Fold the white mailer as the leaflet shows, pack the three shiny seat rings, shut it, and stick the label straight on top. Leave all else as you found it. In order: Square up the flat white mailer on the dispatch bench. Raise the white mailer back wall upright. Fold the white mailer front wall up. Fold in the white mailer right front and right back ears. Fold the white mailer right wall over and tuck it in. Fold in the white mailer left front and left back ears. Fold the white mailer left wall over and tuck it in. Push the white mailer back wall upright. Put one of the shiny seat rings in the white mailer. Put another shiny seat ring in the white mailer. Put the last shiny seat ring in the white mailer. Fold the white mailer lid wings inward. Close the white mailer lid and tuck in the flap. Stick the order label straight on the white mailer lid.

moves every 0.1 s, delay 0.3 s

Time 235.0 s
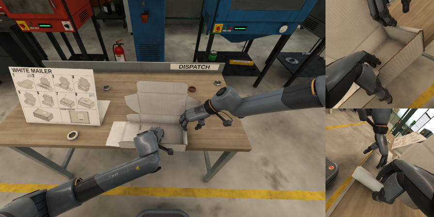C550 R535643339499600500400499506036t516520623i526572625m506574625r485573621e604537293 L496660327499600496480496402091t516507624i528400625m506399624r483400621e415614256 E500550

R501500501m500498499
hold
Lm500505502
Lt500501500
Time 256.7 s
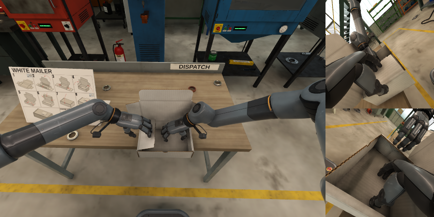C550 R516661335500600501400500501066t516504624i527586624m506587624r484588621e594556301 L476641328525597500403525500052t517483624i527413625m506417625r484417621e386579266 E500550

L512523501499500507500i500503500m500500501r500504500
Rt501504500i500502501 L511527502498500509500t498512502i500502500
R502503505499500500500 L501503506499500500500t499510502 B500500500
Rt501504500 Lt498508502
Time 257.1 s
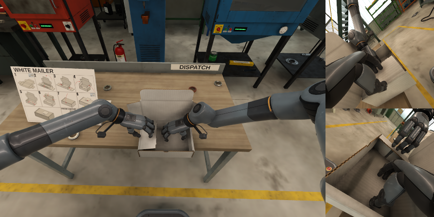C550 R517661336500600501400500501066t516504624i527585624m506587624r484588621e595556302 L480643329520598501402520500040t517479622i526423624m506422624r485421621e388581270 E500550

Lt497508501i500499500
R500504501 L499503500t499501500
R500504500501500500500 L499501499t500497500i500499500
Rt499502500 Lt501495500i500499500
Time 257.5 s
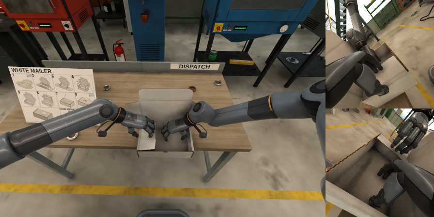C550 R516661335500600500400500501065t518505624i527586625m506588624r484588621e594555300 L479643329519598500402519500048t517488624i526424625m506422625r485422621e388580268 E500550

Rt499501500i500501500 L499502501t501498500i500497500m500498500r500498500
R500506500 L496505500500500498500
R501508500 L495508498t501498499
R501510500 L498512498500500502500
